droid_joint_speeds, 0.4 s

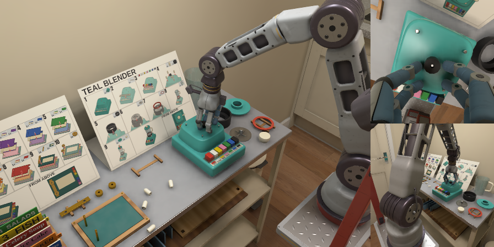R joints -16 20 110 0 49 83, 792 138 118, 2 0 -100, 39 -92 0, 33, tips 18 -24 147, 18 25 147, -18 24 146, -18 -24 146. Torso joints 314. Base. Camera 139 881 924, 56 -54 -63, -68 -73 2

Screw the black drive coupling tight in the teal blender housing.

[0.08, 0.05, -0.07, 0.04, 0.03, -2.16, 0.74, 0.000, 0.000, 0.000, 0.000, 0.000, 0.000, 0.000, 0.000, 0.000, 0.000, 0.000, 0.000, 0.000, 0.000, 0.000, 0.000]
